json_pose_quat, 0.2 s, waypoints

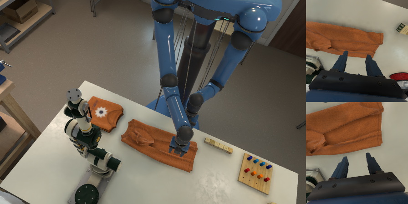R 605 105 932, 5 0 -100, -1 100 0, 54. L 457 106 932, 37 0 -93, 1 100 1, 54. Base. Camera 1089 36 2103, -53 -12 -84, -36 93 9
{"right": {"position": [0.605, 0.105, 0.932], "rotation": [0.024, -0.004, 1.000, 0.002], "gripper": 0.054}, "left": {"position": [0.457, 0.106, 0.932], "rotation": [0.191, 0.004, 0.982, 0.002], "gripper": 0.054}, "base": [0.000, 0.000, 0.000]}

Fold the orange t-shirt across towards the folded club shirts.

{"right": {"position": [0.605, 0.108, 0.932], "rotation": [0.024, -0.004, 1.000, 0.000]}, "left": {"position": [0.457, 0.109, 0.932], "rotation": [0.191, 0.004, 0.982, 0.000]}, "base": [0.000, 0.044, 0.000]}
